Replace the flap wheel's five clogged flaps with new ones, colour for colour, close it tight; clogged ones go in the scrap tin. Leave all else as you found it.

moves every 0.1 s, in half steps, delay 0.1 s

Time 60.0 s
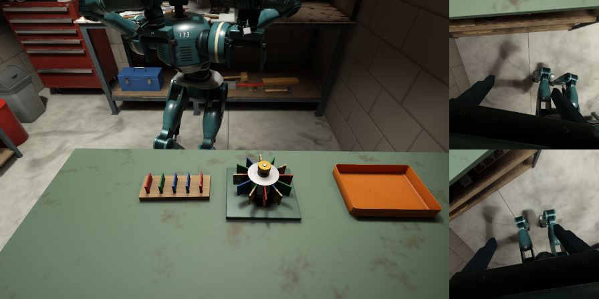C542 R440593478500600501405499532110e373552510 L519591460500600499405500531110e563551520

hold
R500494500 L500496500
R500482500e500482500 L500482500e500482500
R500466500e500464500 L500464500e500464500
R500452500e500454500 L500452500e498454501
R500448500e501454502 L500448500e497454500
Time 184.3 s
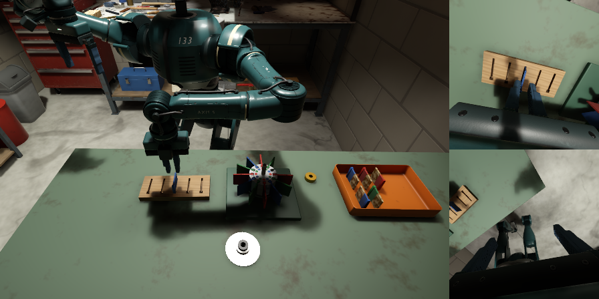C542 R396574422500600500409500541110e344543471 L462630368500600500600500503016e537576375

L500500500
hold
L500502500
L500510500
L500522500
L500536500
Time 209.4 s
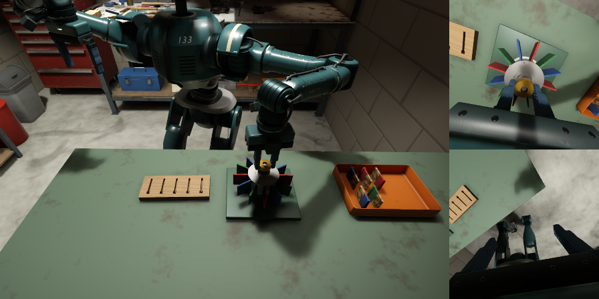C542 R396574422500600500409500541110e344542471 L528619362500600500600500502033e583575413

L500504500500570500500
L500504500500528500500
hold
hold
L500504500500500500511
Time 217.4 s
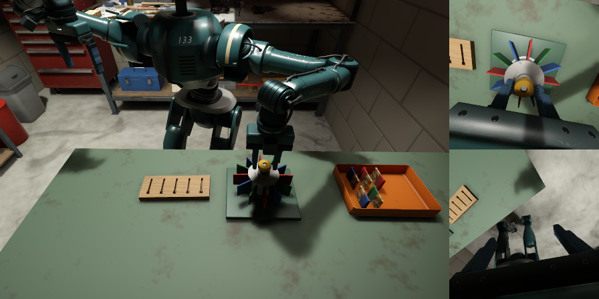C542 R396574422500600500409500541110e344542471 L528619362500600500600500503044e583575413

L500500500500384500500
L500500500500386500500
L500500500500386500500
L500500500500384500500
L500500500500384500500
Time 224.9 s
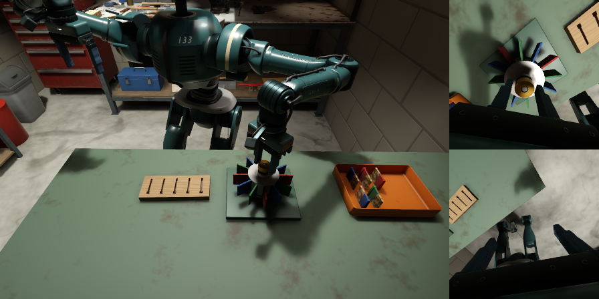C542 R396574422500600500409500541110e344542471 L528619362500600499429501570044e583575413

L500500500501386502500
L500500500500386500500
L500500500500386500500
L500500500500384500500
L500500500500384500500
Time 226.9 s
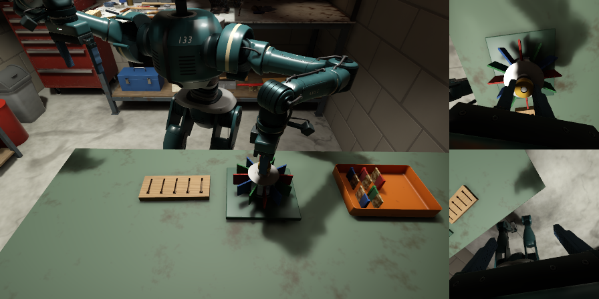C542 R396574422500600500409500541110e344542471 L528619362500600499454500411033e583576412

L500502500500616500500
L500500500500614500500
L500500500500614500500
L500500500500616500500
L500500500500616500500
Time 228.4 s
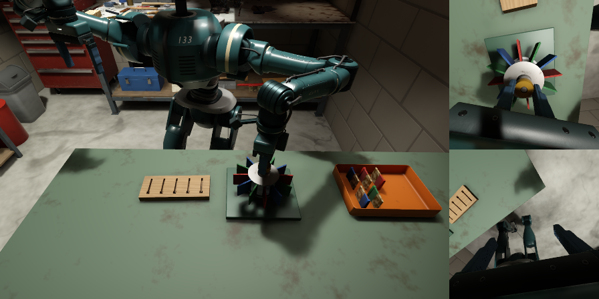C542 R396574422500600500409500541110e344542471 L528620362500600500548501588033e583576413

L502500499500616500500
L502500499500614500500
L502500499500614500500
L500500497500614500500
L500500497500616500500
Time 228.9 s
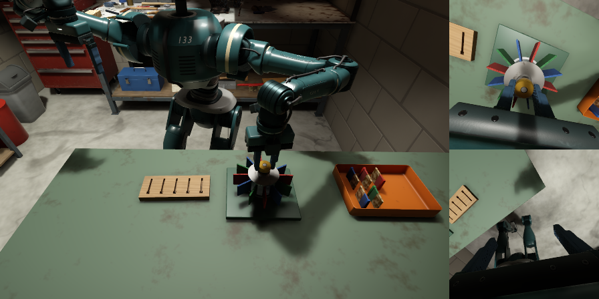C542 R396574422500600500409500541110e344542471 L528620362500600500600500501033e583576413

L500500497500590500500
L500500497500544500500
L500500497500512500500
hold
hold
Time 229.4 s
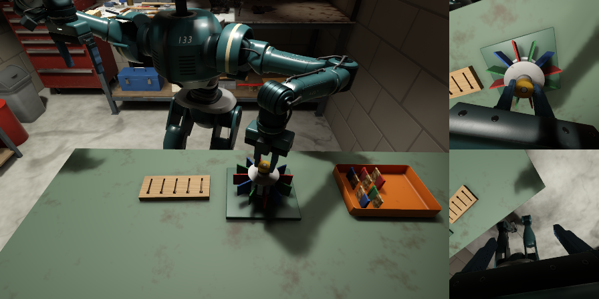C542 R396574422500600500409500541110e344542471 L528620362500600500587500451033e583576413

L500500497500500500511
hold
hold
hold
L498500501500474500500
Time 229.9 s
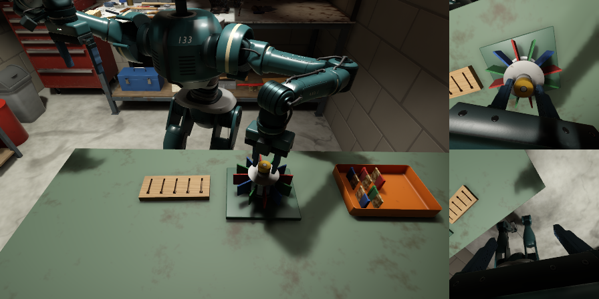C542 R396574422500600500409500541110e344542471 L528620362500600500587500451044e583576412

L498500501500428500500
L500500500500396500500
L500500500500386500500
L500500500500386500500
L500500500500386500500
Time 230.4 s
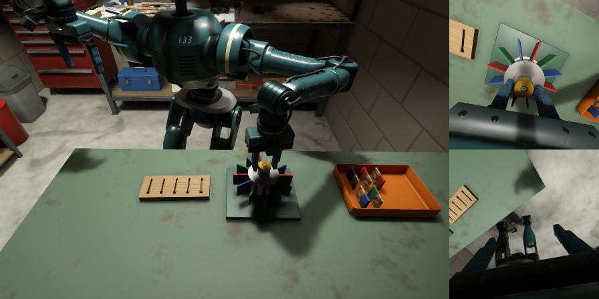C542 R396574422500600500409500541110e344542471 L528620362500600500597500525044e583576412

L500500500500384500500
L500500500500384500500
L500500500500386500500
L500500500500386500500
L500500500500384500500
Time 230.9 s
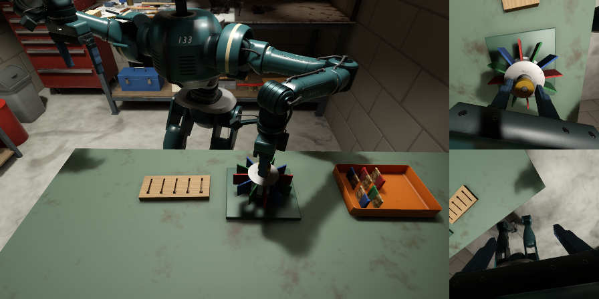C542 R396574422500600500409500541110e344542471 L528620362500600499527501596044e583576413

L500500500500384500500
L500500500500386500500
L500500500500386500500
L500500500500384500500
L500500500500384500500
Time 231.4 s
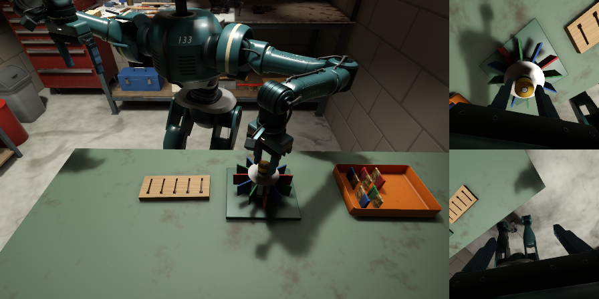C542 R396574422500600500409500541110e344542471 L528620362500600499429501570044e583576413

L500502500501386502500
L500502500501386502500
L500500500500384500500
L500498500500384500500
L500500500500386500500
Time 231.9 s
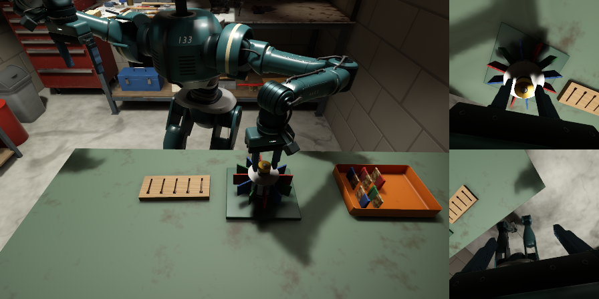C542 R396574422500600500409500541110e344542471 L528620362500600499404500472044e583576413

L500500500500386500500
L500500500500384500500
L500500500500384500500
L500500500500386500500
L500500500500386500500
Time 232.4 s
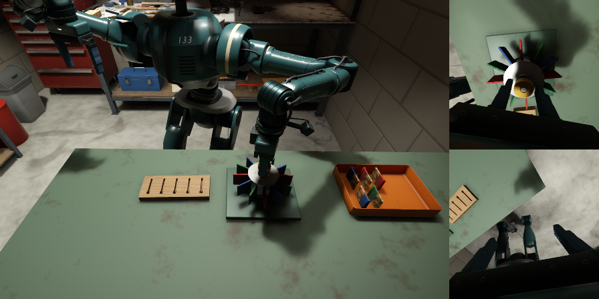C542 R396574422500600500409500541110e344542471 L528620362500600499477499403044e583576413

L500500500500410500476
L500500500500454500500
hold
hold
hold
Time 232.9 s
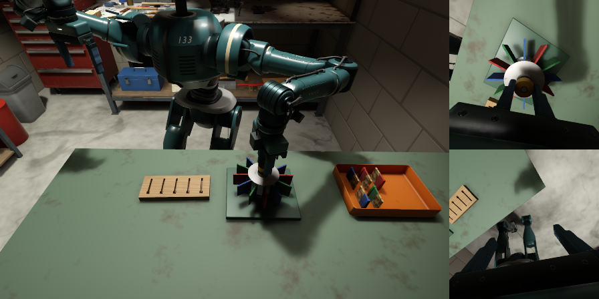C542 R396574422500600500409500541110e344542471 L528620362500600500528500404033e583576412

hold
L500500500500526500500
L500500500500568500500
L500500500500598500500
L500500500500608500500
L500500500500612500500
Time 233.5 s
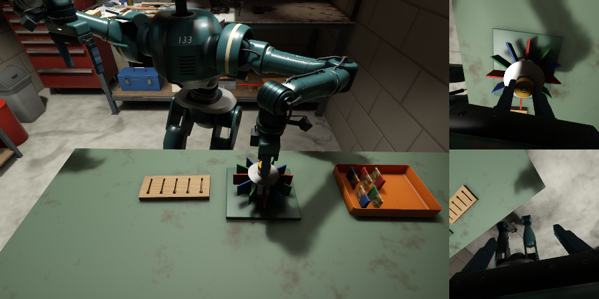C542 R396574422500600500409500541110e344542471 L528620362500600500476500403033e583576412

L500500500500612500500
L500500500500610500500
L500500500500610500500
L500500500500610500500
L500500500500610500500
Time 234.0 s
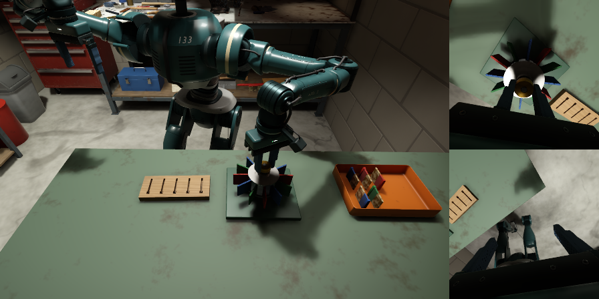C542 R396574422500600500409500541110e344542471 L528620362500600499405500469033e583576413

L500500500500610500500
L500500500500612500500
L500500500500612500500
L500500500500610500500
L500500500500610500500
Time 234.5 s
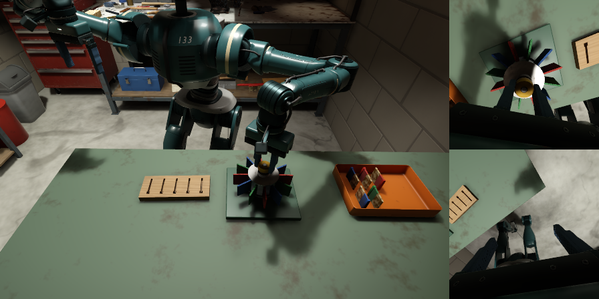C542 R396574422500600500409500541110e344542471 L528620362500600499424500565033e583576413

L500500500500612500500
L500500500500602500500
L500500500500582500500
L502500499500570500500
L502500499500570500500
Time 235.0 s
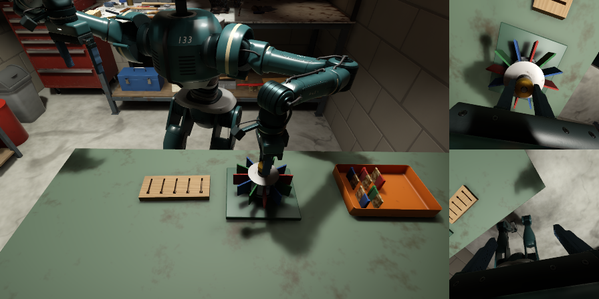C542 R396574422500600500409500541110e344542471 L528620362500600499499501600033e583576413

L500500500500572500500
L499500498500572500500
L500500500500570500500
L500500500500570500500
L500500500500568500500
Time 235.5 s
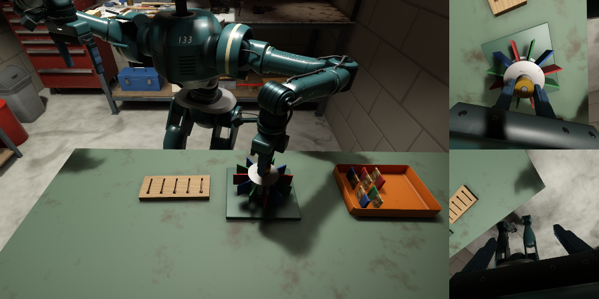C542 R396574422500600500409500541110e344542471 L528620362500600500557500582035e583576413

L500500500499566498500
L500500500500550500500
L498500501500528500500
hold
hold
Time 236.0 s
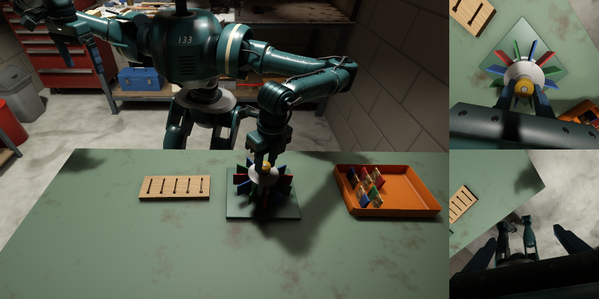C542 R396574422500600500409500541110e344542471 L528620362500600499585500553035e583576413

L500500500500504500521
hold
hold
hold
hold
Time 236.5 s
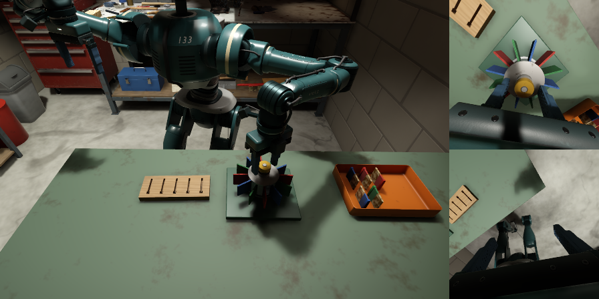C542 R396574422500600500409500541110e344542471 L528620362500600499586500551056e583576413

hold
L500498500
L500482500
L501464502
L514442512500496500500
L531430527500492500500e517448532
L553444545500490500500e528406579
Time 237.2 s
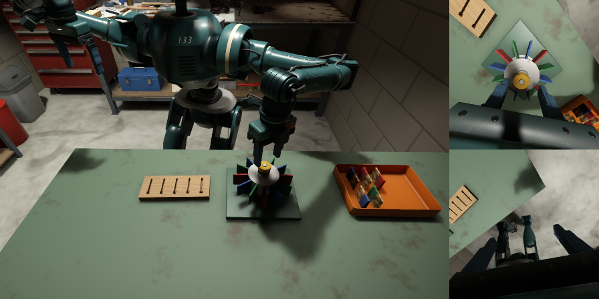C542 R396574422500600500409500541110e344542471 L530611364500600499585500553056e583575413

L569472560500486500500e527390613
L577490567503484500500e517396631
L577496570501482502500e507430626
L577498570500484500500e502464620
L573500565502484499500
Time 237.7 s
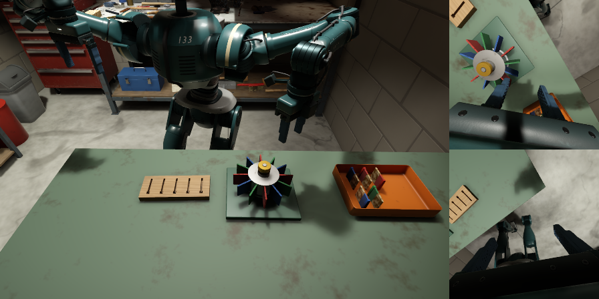C542 R396574422500600500409500541110e344542471 L548605380500600499577501564056e588551441

L559500550502488499500
L538500533502492499500
L521500517
hold
L500500500500500500500
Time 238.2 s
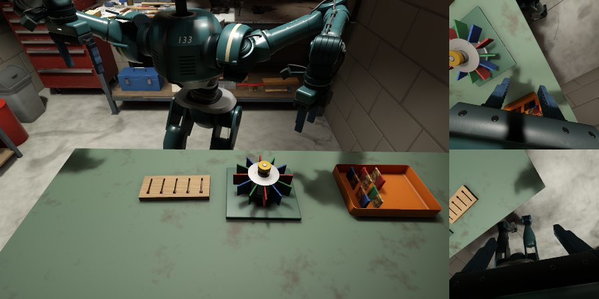C542 R396574422500600500409500541110e344542471 L560605391500600500572500570056e586548461

hold
L500500500
hold
hold
hold
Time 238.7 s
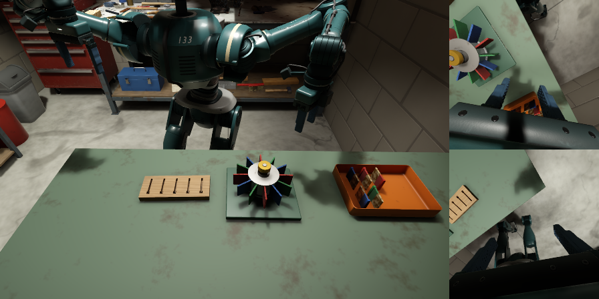C542 R396574422500600500409500541110e344542471 L560605391500600500572500570056e586548461

hold
hold
